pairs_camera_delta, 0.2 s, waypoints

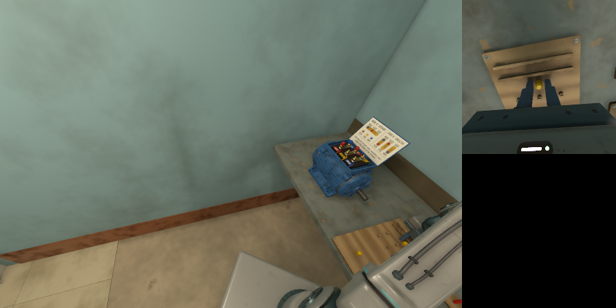R 674 340 689, 0 69 73, 16 72 -68, 21. Base. Camera 750, 0 -69 -73

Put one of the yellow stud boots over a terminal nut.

position x=+0 y=+0 z=+0 rotation rx=+0.2 ry=+0.1 rz=+0.4 grip=-21 | base forward=+0 left=+0 turn_left=+0.0
